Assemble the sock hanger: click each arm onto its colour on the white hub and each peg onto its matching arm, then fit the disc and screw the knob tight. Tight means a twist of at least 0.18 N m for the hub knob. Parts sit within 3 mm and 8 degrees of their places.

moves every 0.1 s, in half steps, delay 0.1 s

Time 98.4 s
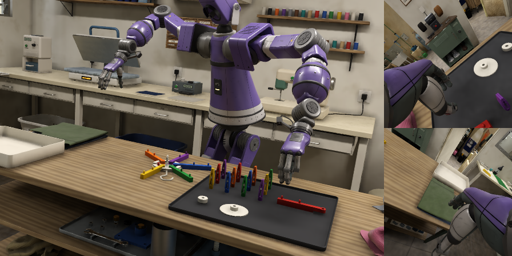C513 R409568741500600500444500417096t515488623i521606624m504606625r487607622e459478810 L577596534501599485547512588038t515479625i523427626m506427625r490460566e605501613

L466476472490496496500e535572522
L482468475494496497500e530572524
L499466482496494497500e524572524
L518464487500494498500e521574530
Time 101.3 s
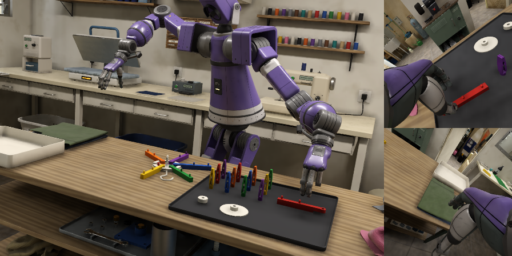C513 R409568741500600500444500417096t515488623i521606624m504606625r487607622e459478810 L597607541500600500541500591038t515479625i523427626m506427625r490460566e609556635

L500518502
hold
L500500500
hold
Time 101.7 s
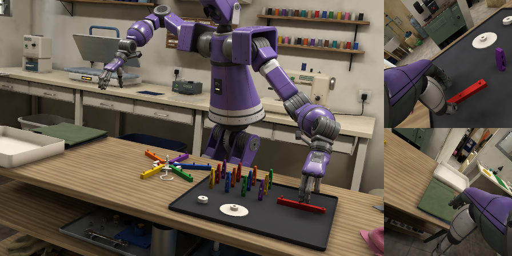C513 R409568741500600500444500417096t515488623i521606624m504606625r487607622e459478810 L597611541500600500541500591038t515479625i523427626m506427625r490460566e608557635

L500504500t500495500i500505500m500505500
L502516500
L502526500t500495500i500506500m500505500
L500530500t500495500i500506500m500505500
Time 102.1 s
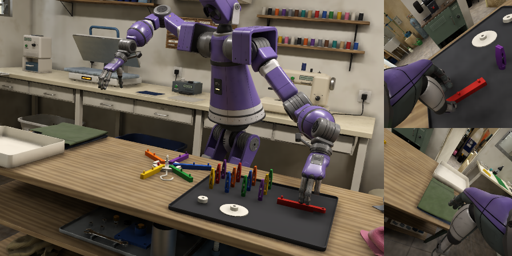C513 R409568741500600500444500417096t515488623i521606624m504606625r487607622e459478810 L597613541500600500541500591029t515475625i523431626m506431625r490460566e607558635

L500526500500500498500t500495500i500506500m500505500
L500518500t500495500i500506500m500506500
L500510500t500495500i500506500m500506500
Lt500495500i500506500m500506500
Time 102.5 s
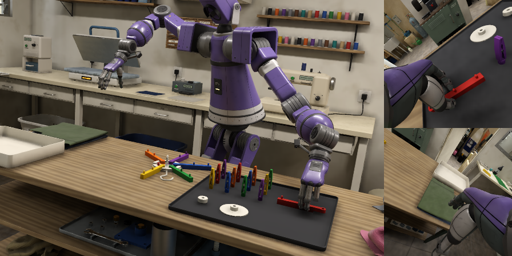C513 R409568741500600500444500417096t515488623i521606624m504606625r487607622e459478810 L597618541501600500541500591016t515469625i524439626m506438626r490460566e605559635

Lt500495500i500506500m500506500
Lt500499499i500502499m500501499
Lt501490497i499505498m500504498r500500499
Lt502479492i498509496m500508495r500500497
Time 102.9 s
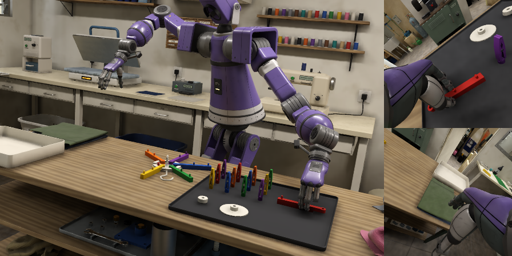C513 R409568741500600500444500417096t515488623i521606624m504606625r487607622e459478810 L597618541501600500541500591012t515468625i524442626m506442626r490460566e605559635

Lt503472489i497513495m499512494
Lr500500497
L500498500i498514494m499513494r500500497
L500492500
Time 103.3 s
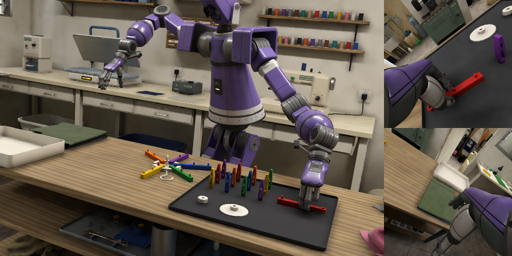C513 R409568741500600500444500417096t515488623i521606624m504606625r487607622e459478810 L597618541501600500541500591009t515465624i523442626m505442625r490460562e605559635

L500482500r500500497
L500474500
L500474498i497513495m500512494r500499497
hold
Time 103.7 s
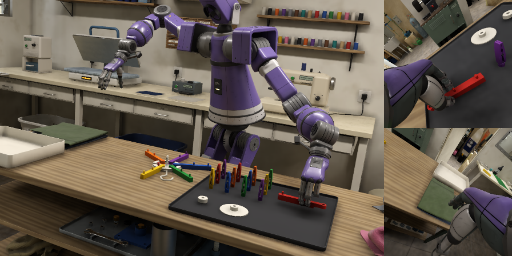C513 R409568741500600500444500417096t515488623i521606624m504606625r487607622e459478810 L597614541501600500541500591008t515466624i524443625m506442625r490459559e606558635

L500496500
Lr500499498
hold
Lr500503501
Lr500503501
Lr500503502
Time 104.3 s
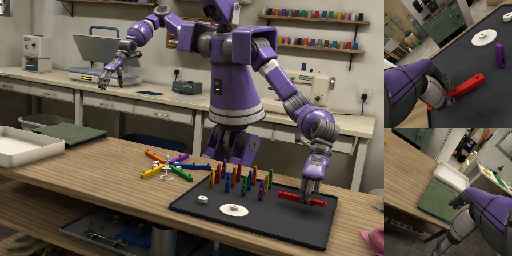C513 R409568741500600500444500417096t515488623i521606624m504606625r487607622e459478810 L597613541501600500541500591008t515466624i525443625m506442625r490459556e607558635

Lr500502501
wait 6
L500478500
L500454500
L500436500
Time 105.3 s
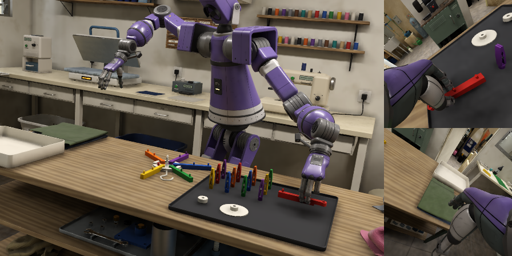C513 R409568741500600500444500417096t515488623i521606624m504606625r487607622e459478810 L597612541501600500541500591008t515466624i525443625m506442625r490462558e608557635

L496432501
L480440511500498500500
L459454523500494500500
L432474539500492500500
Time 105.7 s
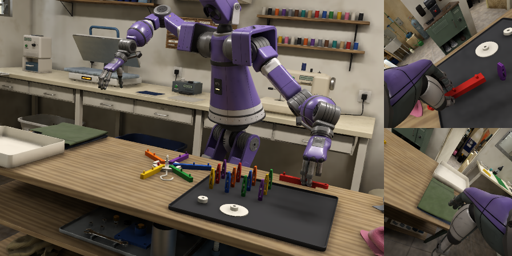C513 R409568741500600500444500417096t515488623i521606624m504606625r487607622e459478810 L595598542501600500540500591008t515466624i525443625m506442625r490462558e612555636

L410488551500490500500
L398498560502488500500
L396500561502488500500
L394500559500488500500
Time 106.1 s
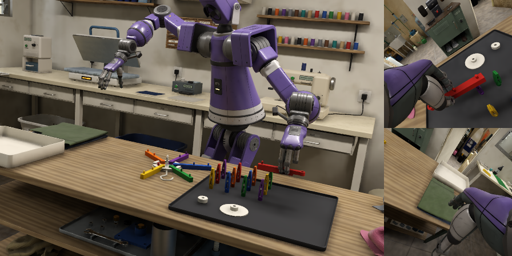C513 R409568741500600500444500417096t515488623i521606624m504606625r487607622e459478810 L578594552501600500533500594008t515466624i525443625m506442625r490462558e611561643

L392500561500488500500
L394500561500488500500
L394502561502488500500
L394502561502490500500
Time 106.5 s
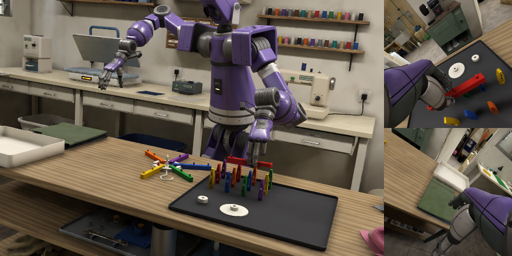C513 R409568741500600500444500417096t515488623i521606624m504606625r487607622e459478810 L555594565502600499524500597008t515466624i525443625m506442625r490462558e604568646

L396500559500490500500
L394500561500488500500
L392500561500488500500
L394500561500488498500
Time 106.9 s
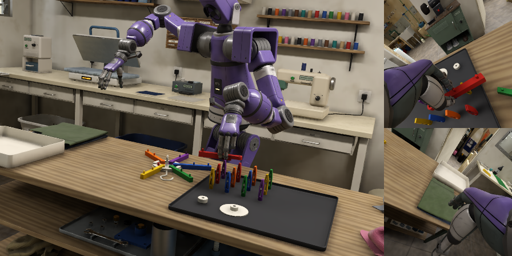C513 R409568741500600500444500417096t515488623i521606624m504606625r487607622e459478810 L532595578502600500516500599008t515466624i525443625m506442625r490462558e590574646

L394500561502488498500
L394500561502488500500
L394500561500490500500
L394500563500490500500
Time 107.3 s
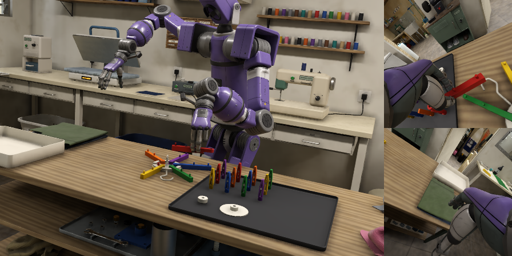C513 R409568741500600500444500417096t515488623i521606624m504606625r487607622e459478810 L509594591503600500506499600008t515466624i525443625m506442625r490462558e570579646

L394500561502488500500
L394500561502488500500
L396500559500488498500
L403504556500490498500
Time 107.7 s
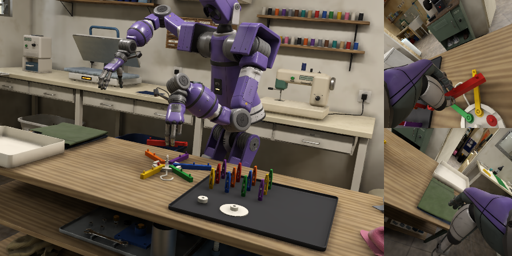C513 R409568741500600500444500417096t515488623i521606624m504606625r487607622e459478810 L486594605503600501498499600008t515466624i525443625m506442625r490462558e548579651

L412510552500490500500
L439524536
L462542522500496502500e479496515
L484562509
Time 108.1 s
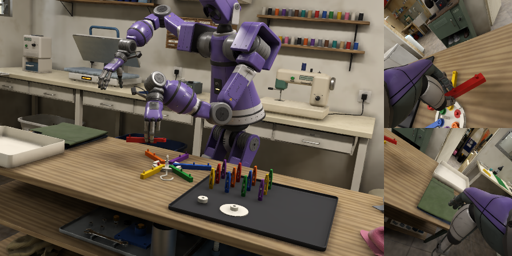C513 R409568741500600500444500417096t515488623i521606624m504606625r487607622e459478810 L468597615504600501491499600008t515466624i524443625m506442625r490462558e532575658

L495574503
L500570500
L502554500
L502530500
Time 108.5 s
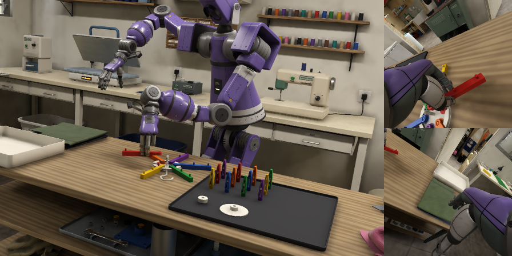C513 R409568741500600500444500417096t515488623i521606624m504606625r487607622e459478810 L466611616504600501489499599008t515466624i524443625m506442625r490462558e533576660

hold
L500500500500500500500
L500500500
hold
hold
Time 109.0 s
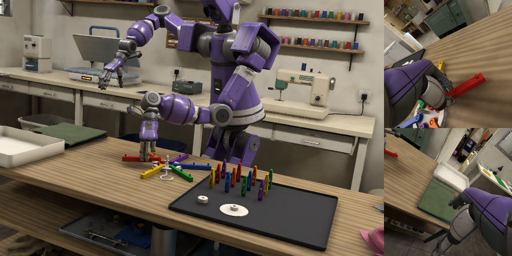C513 R409568741500600500444500417096t515488623i521606624m504606625r487607622e459478810 L466615616504600501490499599008t515466624i524443625m506442625r490462558e534577661

L498502498
L496506497
L498510500
L500510500
L500512500
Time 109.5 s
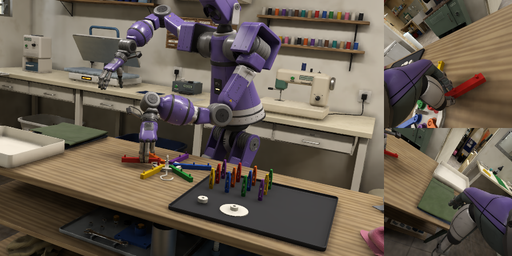C513 R409568741500600500444500417096t515488623i521606624m504606625r487607622e459478810 L465617616504600501489499599008t515466624i524443625m506442625r490462558e534577661

L500514500
L500512500
hold
hold
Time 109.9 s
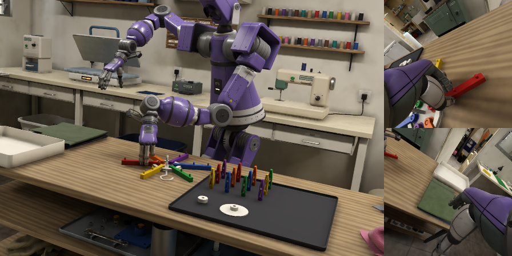C513 R409568741500600500444500417096t515488623i521606624m504606625r487607622e459478810 L465619616504600501490499599008t515466624i524443625m506442625r490462558e534577661

hold
L500504500
L500510500
L500512500500500498500
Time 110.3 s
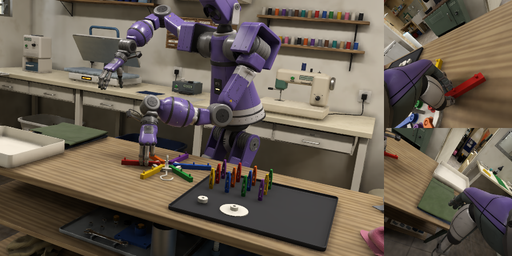C513 R409568741500600500444500417096t515488623i521606624m504606625r487607622e459478810 L465620616504600501490499599008t515466624i524443625m506442625r490462558e534577661

L500512500
L500512500
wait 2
L502510500
L502504500
L502498500
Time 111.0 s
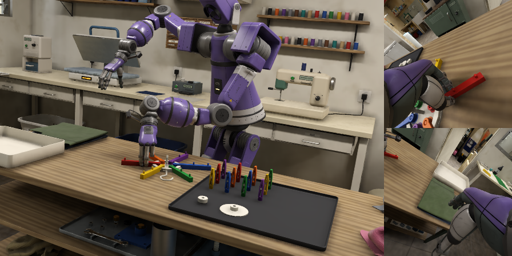C513 R410568741500600500444500417096t515488623i521606624m504606625r487607622e459478810 L465620616504600501490499599008t515466624i524443625m506442625r490462558e534577661

L500494500
L500490500
hold
hold
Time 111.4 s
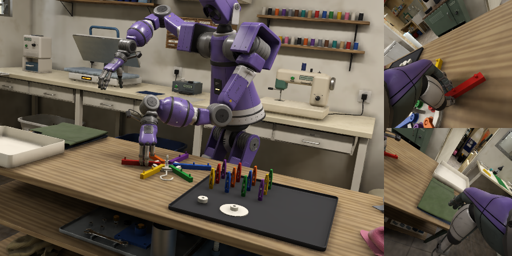C513 R409568741500600500444500417096t515488623i521606624m504606625r487607622e459478810 L465619616504600501489499599008t515466624i524443625m507442625r490462558e534577661

L500498500
hold
L500500500t502480493i498510497m499509496
L500504500t501493498i499503499m500503499
L500508500t500501500i500499500m500499500
Lt500501500
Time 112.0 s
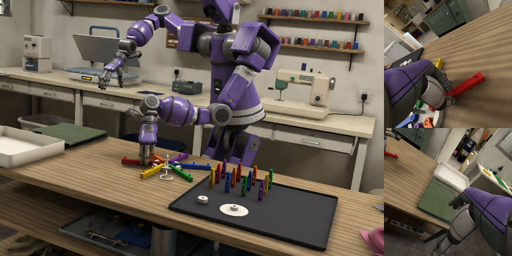C513 R409568741500600500444500417096t515488623i521606624m504606625r487607622e459478810 L465619616504600501489499599009t515466624i525443626m506442626r490462558e534577661

Lt500501500i500498500m500498500
L500498500t500502500i500498500m500498500
L500494500t500505500i500494500m500495500r500500501
L500476500t500510500i500489500m500490500r500499504
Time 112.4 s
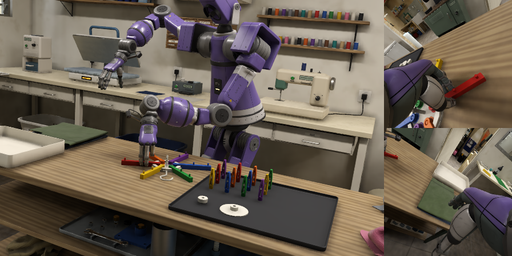C513 R409568741500600500444500417096t515488623i521606624m504606625r487607622e459478810 L465619616504600501490499599015t515469625i525440626m507439626r490462558e533577661

L500456500t500509500i499488500m500489500r500498506
L500432500r500498505e492492486
L502418500r500499504e489488482
L500414500r500499502
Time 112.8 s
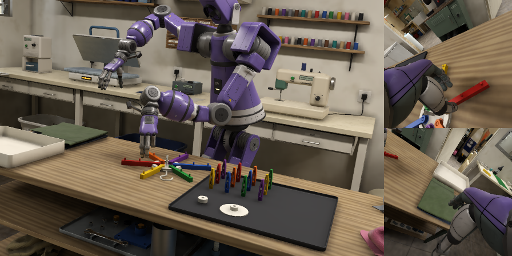C513 R409568741500600500444500417096t515488623i521606624m504606625r487607622e459478810 L465608616504600501490499599036t515479625i524427626m507428626r490461564e533576660

L500426500
L500456500
hold
hold
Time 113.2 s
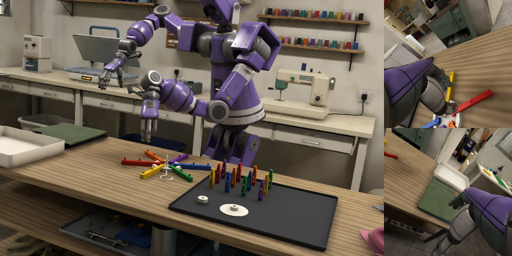C513 R409568741500600500444500417096t515488623i521606624m504606625r487607622e459478810 L465595616504600501490499599038t515479625i524427626m507427626r490460566e530573657

hold
Lt500501500i500498500m500500499
Lt500508501i499490501m499509495
Lt500519501i496479501m498525477
Lt500526499i494477499m499526462
Lt500524497i494479497m503517460
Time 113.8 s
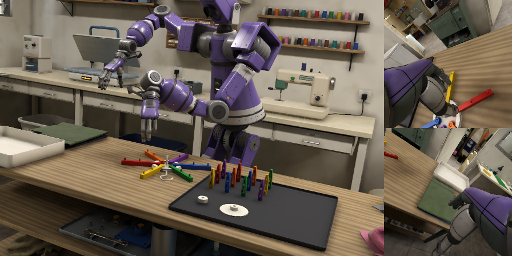C513 R409568741500600500444500417096t515488623i521606624m504606625r487607622e459478810 L465595616505600501490499599045t515488626i522416627m503440617r490460566e529573657

Li495488497m502506477
Lm500501489
Lm500500495
hold
